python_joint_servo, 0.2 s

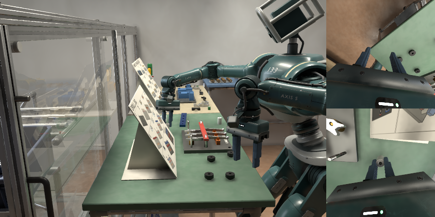R joints 87 47 -93 88 -88 77 -68, 530 -227 54, 7 15 -99, 94 32 11, 19. L joints 81 97 -72 128 96 -97 -111, 297 402 133, 0 0 -100, 62 -79 0, 56. Torso joints 370. Base. Camera 505 1224 493, 3 -97 -24, -100 -2 -4
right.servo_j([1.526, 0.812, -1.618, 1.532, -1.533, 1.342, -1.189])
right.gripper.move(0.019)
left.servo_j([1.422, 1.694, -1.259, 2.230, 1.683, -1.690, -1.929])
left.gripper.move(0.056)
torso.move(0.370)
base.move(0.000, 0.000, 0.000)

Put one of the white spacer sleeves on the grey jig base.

right.servo_j([1.574, 0.880, -1.601, 1.686, -1.514, 1.408, -1.091])
right.gripper.move(0.000)
left.servo_j([1.422, 1.694, -1.259, 2.229, 1.682, -1.689, -1.930])
